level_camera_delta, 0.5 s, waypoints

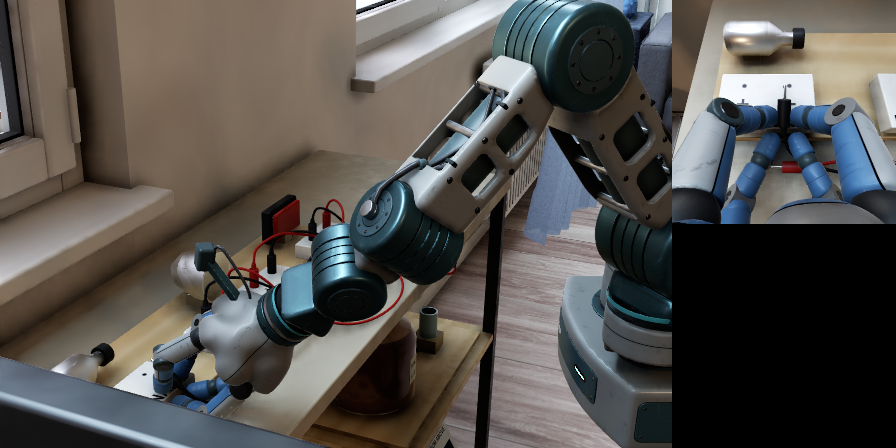R -165 532 856, -68 67 31, 72 53 44, 21, tips 0 -21 158, 21 0 158, 0 19 158, -18 0 157. Base. Camera 576, 0 37 93, 100 0 0

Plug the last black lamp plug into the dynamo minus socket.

R503500500500500500480t500505498i492500497m500494497r505500498
